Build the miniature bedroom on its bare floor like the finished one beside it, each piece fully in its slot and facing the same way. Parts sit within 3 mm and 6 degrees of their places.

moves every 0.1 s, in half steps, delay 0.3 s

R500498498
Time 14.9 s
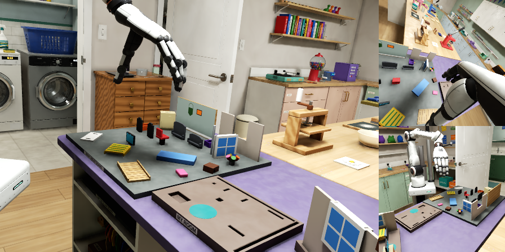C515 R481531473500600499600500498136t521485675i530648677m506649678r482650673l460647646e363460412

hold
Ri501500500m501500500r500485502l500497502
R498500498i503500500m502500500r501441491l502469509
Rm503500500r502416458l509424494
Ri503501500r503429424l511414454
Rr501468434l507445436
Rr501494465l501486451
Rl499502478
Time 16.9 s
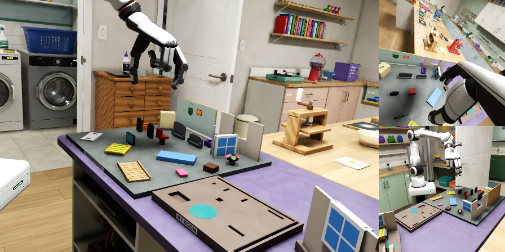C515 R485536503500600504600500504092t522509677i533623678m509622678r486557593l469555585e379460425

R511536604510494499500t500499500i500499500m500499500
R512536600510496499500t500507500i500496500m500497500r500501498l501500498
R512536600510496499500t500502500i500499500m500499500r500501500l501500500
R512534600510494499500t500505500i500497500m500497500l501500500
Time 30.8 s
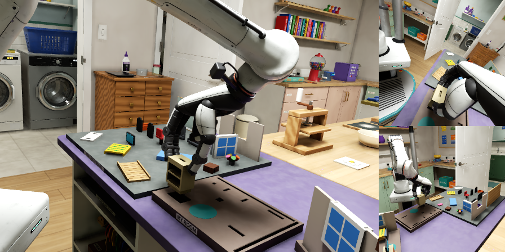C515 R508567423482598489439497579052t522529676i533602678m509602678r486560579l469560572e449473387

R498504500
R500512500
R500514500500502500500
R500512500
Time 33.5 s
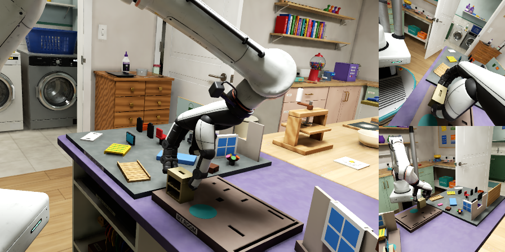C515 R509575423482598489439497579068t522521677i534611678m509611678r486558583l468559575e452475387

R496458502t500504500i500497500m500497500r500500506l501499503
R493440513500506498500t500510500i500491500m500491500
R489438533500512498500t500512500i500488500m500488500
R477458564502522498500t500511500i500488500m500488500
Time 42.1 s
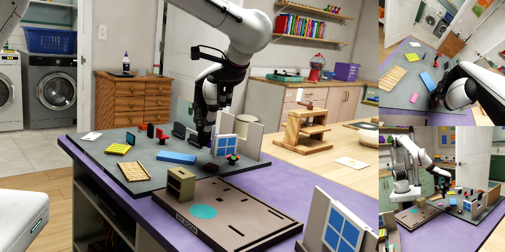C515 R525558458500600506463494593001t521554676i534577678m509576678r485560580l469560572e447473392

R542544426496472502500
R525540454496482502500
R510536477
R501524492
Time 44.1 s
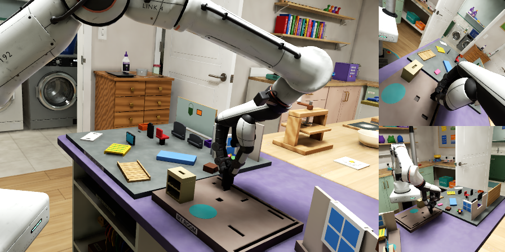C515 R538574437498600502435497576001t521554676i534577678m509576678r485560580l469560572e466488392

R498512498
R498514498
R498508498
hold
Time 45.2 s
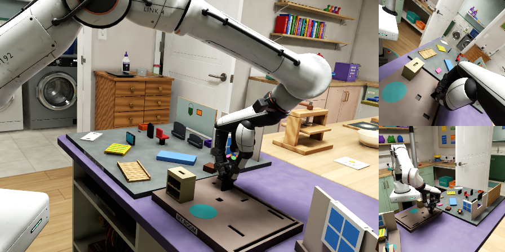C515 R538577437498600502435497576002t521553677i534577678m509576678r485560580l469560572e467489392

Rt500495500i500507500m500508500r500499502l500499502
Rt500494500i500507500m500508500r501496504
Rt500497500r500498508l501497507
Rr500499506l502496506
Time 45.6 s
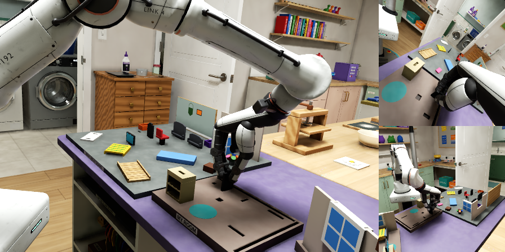C515 R538578437498600502435497576007t521551677i534580678m509579678r486560580l469560572e467489392

R498494500r500500504l501498507
R498478500r500500503l501499506
R496456500t500498500i500502500m500502500r500500503l500501504
R493436505500502498500r500500503l501500503
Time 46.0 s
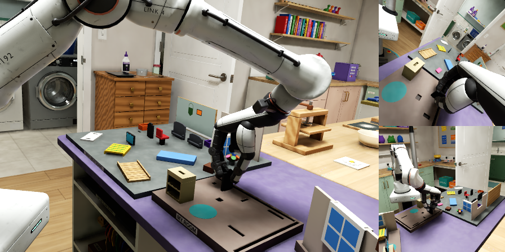C515 R538578437498600502435497576018t521547677i534586678m509586678r486558588l470556579e467489392

R486430517500508500500r500500503
R471452543500522500500r500500503
R459480566500534500500
R452494575500536500500
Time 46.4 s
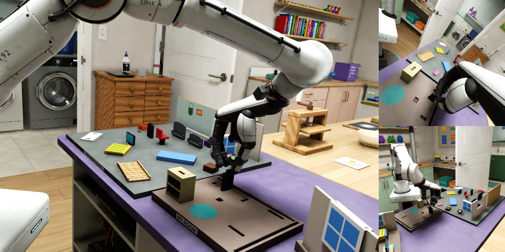C515 R537567439499600503436497577021t521545677i534588678m509588678r486557591l470556584e463485391

R450498577502538500500
R449498579502540498500
R450498577502538498500
R448496579504538498500
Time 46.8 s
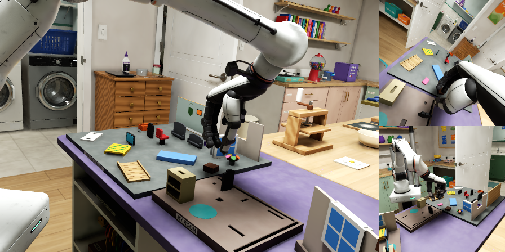C515 R528563453499600502456498590022t521545677i534588678m509588678r486557594l470555585e451476393

R450498577504538498500
R450496577502540498500
R449498579502540496500
R450498577502538496500
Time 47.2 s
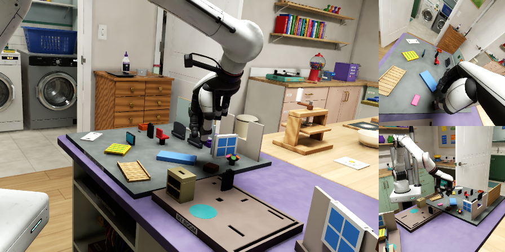C515 R518563470499600502483498598022t521545677i534588678m509588678r486557594l470555585e439469395

R450498577504538498500
R450496577504538498500
R452498575502536496500
R457498568502532496500
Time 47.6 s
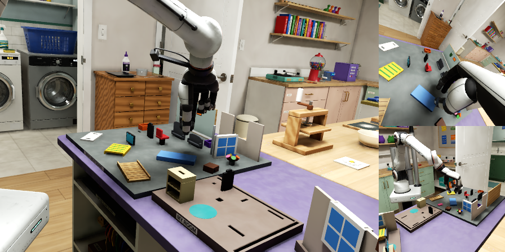C515 R508563488500600502512498599022t521545677i534588678m509588678r486557594l470555585e429465396

R459498562502530498500
R462498560502528498500
R464498557502526498500
R464498555502526498500
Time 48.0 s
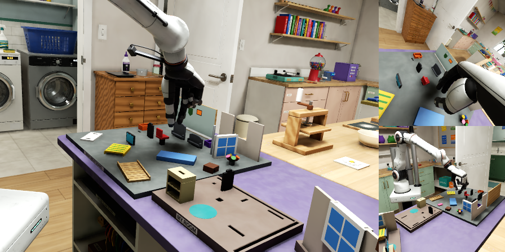C515 R499563503501600503538497593022t521545677i534588678m509588678r486557594l470555585e423464399

R464498555500526498500
R464498557500526498500
R464498559502528498500
R462502560502528498500
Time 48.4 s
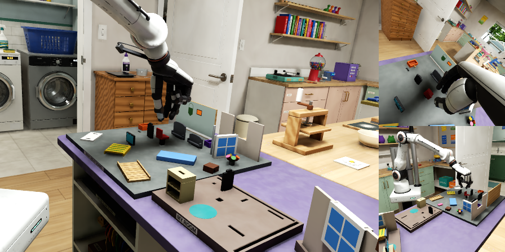C515 R491563516503600503556496583022t521545677i534588678m509588678r486557594l470555585e420465404

R459506564500532500500
R467516551500526500500
R481526528500514498500
R493524509
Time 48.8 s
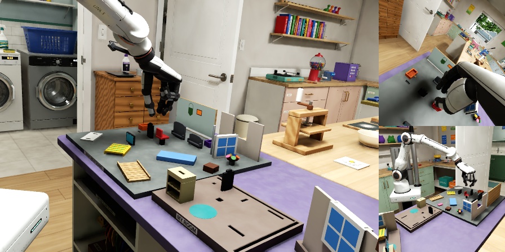C515 R483563529504600502572496569022t521545677i534588678m509588678r486557594l470555585e419469414

R498514502
R500504498502500500500
R500502496
hold
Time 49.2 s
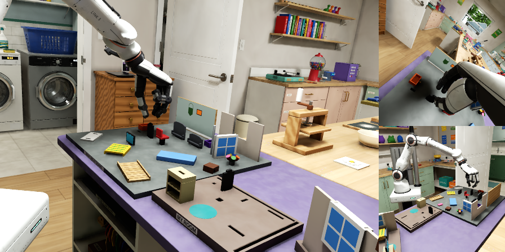C515 R480568535504600502579496562022t521545677i534588678m509588678r486557594l470555585e419471418

hold
R500500498
R500510498
R500522498
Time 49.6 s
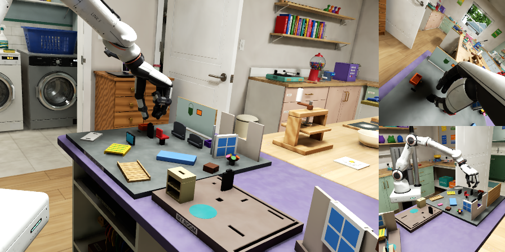C515 R480569535504600502579495562022t521545677i534588678m509588678r486557594l470555585e419471418

R500532498
R500536498
R500532498
R500524498
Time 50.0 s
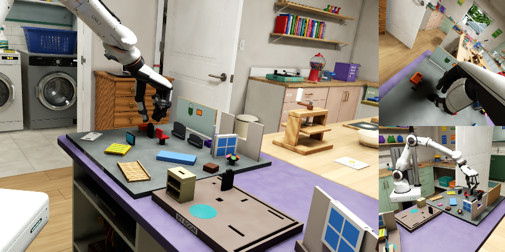C515 R480573535504600502579495562022t521545677i534588678m509588678r486557594l470555585e420472420

R498512498
R498504498
hold
Rt500504500i500497500m500496500
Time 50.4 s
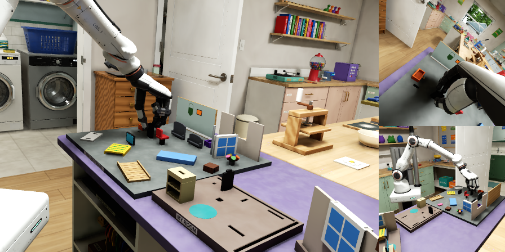C515 R480579535504600502579495562022t521545677i534588678m509588678r486557594l470555585e420473421

Rt500506500i500495500m500494500
Ri500494500m500494500
Rt500505500i500494500m500494500
Rt500505500i500494500m500494500
Rt500505500i500494500m500494500
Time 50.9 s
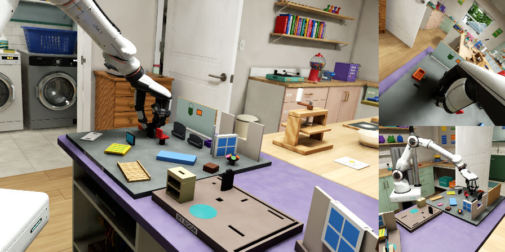C515 R480579535504600502579495562014t521549677i534585678m509583678r486557594l470555585e420473421

Rt500505500i500494500m500494500
Rt500504499i499498499m500497499
Rt501512496i498496498m499495497r500500497l500501497
Rt502519493i498493497m499493495r500500496l501500496
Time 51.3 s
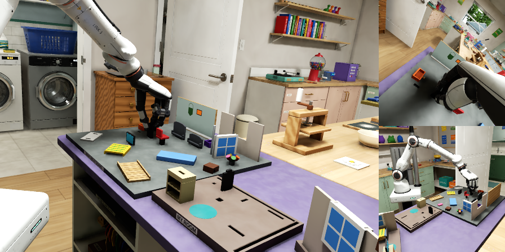C515 R480579535504600502579495562003t521553677i534578679m509577679r486557594l470555585e420473421

R500496498t502520493i498491497m499491495r500500496l501500496
R500482498i498489496m499490495r500500496l501501496
R500462498500502500500m499489495r500500496l501501496
R503436492500504500500t502519493r500501496
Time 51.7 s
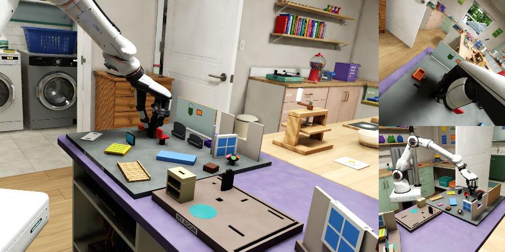C515 R480579535504600502579495562001t521555677i534578678m509577678r486557590l470556582e420473421

R510418481500508500500r500501496l500501497
R526418459500516500500m499490495r499501496l500500497
R539434434500526500500r499501496l500501497
R549462419500532500500r499501497l500501497
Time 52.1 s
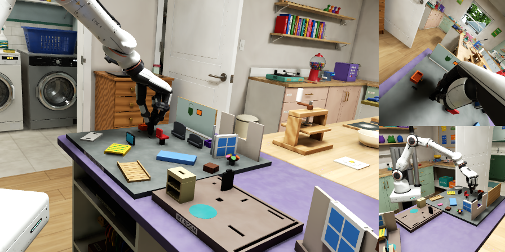C515 R481569534504600502580495560000t521555677i534577678m509577678r486558586l471557578e419471417

R556482409498536500500
R556494407498538500500r500502498l500501498
R556498407498538500500
R556498407496538500500
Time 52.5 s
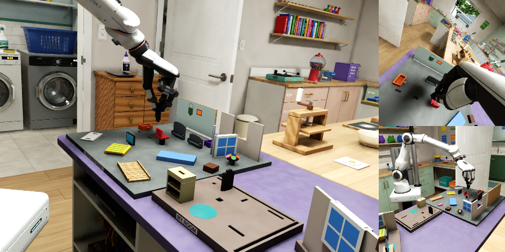C515 R489557520505600502590495542000t521555677i534577678m509577678r486559581l469558574e417466408

R558498406496538500500
R556496407498538500500
R556498405498538500500
R558498404498538500500
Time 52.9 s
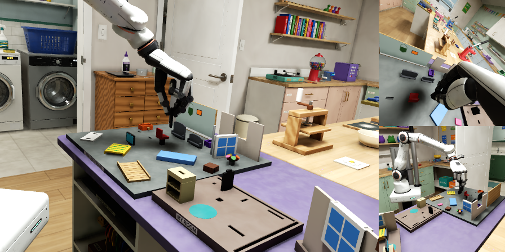C515 R502557500505600501599495515000t521555677i534577678m509577678r486560580l469559572e418464402

R558498406496538500500
R556498405496538500500
R556498407496538498500
R558496404496540498500
